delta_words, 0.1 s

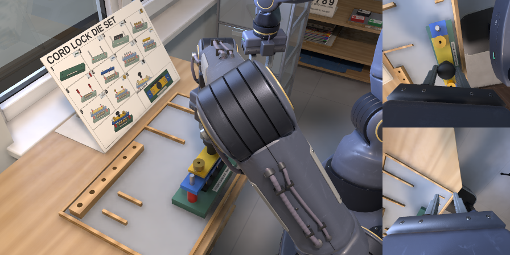R 195 579 880, 0 100 0, 99 0 14, 35. L 49 592 616, 0 100 -1, 67 0 -74, 43. Base. Camera 740, 0 67 74, 100 0 0

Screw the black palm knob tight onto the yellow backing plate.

R right 0 tipaway 0 L down 1 away 1 cw 31 close 5 B500500500
